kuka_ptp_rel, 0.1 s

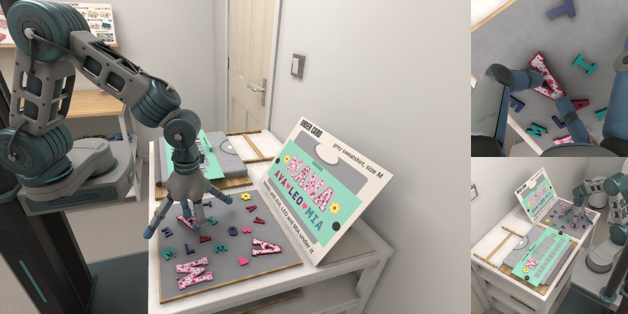R joints 106 -87 20 116 0 44 54, 343 -273 39, 0 0 -100, 30 -96 0, 32, tips 0 -25 157, 118 0 144, 0 26 157, -115 0 146. Torso joints 576. Base. Camera 307 -775 507, 26 83 -49, 96 -28 2

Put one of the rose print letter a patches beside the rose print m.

PTP_REL {A1 -0.46, A2 0.04, A3 -2.20, A4 -0.33, A5 -0.02, A6 2.49, A7 -0.55}
GRIP(16.4)
